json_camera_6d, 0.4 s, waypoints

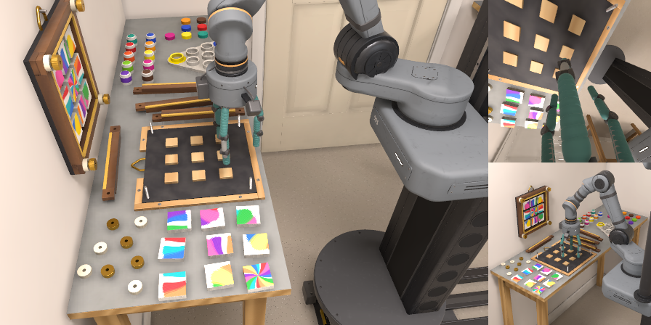R -22 -40 931, 1 72 69, 32 -66 68, 86. Camera 700, 0 -72 -69
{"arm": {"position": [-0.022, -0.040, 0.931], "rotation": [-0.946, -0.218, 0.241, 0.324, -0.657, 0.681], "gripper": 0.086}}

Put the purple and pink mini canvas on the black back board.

{"arm": {"position": [-0.060, 0.057, 0.843], "rotation": [-0.835, -0.376, 0.402, 0.551, -0.574, 0.605], "gripper": 0.068}}
